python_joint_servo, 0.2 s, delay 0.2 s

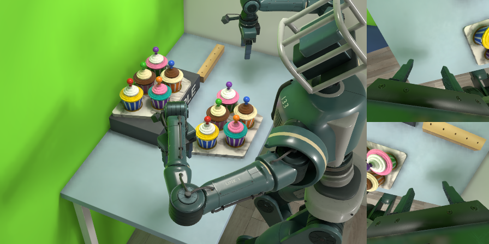R joints 101 80 -94 112 94 -96 3, 388 -387 174, 0 0 -100, 50 -87 1, 71. L joints 93 55 -86 119 94 -95 33, 393 215 167, 0 1 -100, -51 -86 0, 71. Torso joints 363. Base. Camera -69 1121 1381, 30 -63 -72, -91 -42 -2
right.servo_j([1.768, 1.388, -1.645, 1.953, 1.642, -1.667, 0.048])
right.gripper.move(0.071)
left.servo_j([1.621, 0.967, -1.504, 2.071, 1.648, -1.658, 0.574])
left.gripper.move(0.071)
torso.move(0.363)
base.move(0.000, 0.000, 0.000)

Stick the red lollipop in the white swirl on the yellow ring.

finish()
